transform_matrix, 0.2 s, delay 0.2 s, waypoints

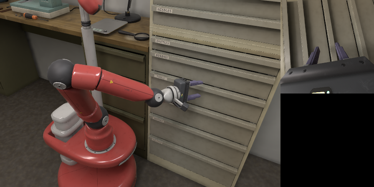R 478 213 752, 57 81 -13, 4 -18 -98, 52. Camera 645 -598 1301, -40 71 -59, 87 49 -1
matrix: 0.824 0.038 0.565 0.478 -0.551 -0.181 0.815 0.213 0.133 -0.983 -0.128 0.752; gripper: 0.052

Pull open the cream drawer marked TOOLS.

matrix: 0.876 0.017 0.481 0.482 -0.480 -0.056 0.876 0.221 0.042 -0.998 -0.041 0.741
